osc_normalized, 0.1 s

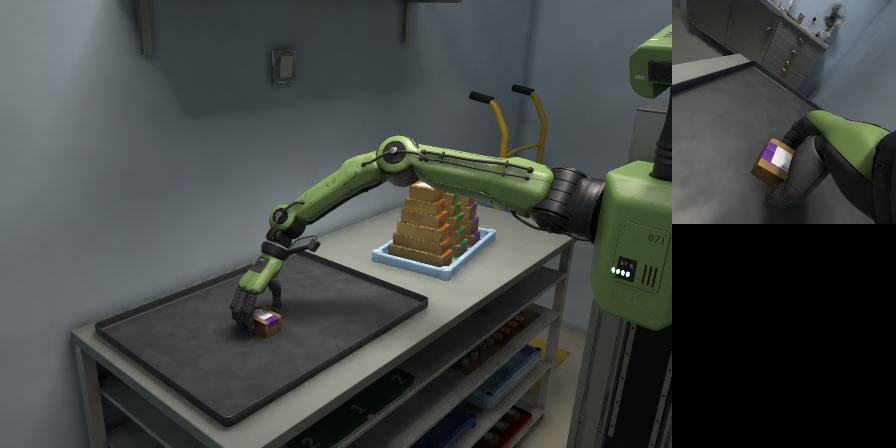R 424 -644 793, 0 3 -100, 100 10 0, 64, tips 15 7 124, 21 86 125, 4 86 125, -13 86 122. Base. Camera 1116 297 1438, -65 -67 -34, -72 69 2

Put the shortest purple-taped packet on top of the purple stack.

[0.000, 0.000, 0.000, 0.000, 0.000, 0.000, -0.31, 0.000, 0.019, 0.000, 0.000, -0.013, 0.000, 0.000, -0.013, 0.000, 0.000, -0.013, 0.000, 0.000, 0.000, 0.000]
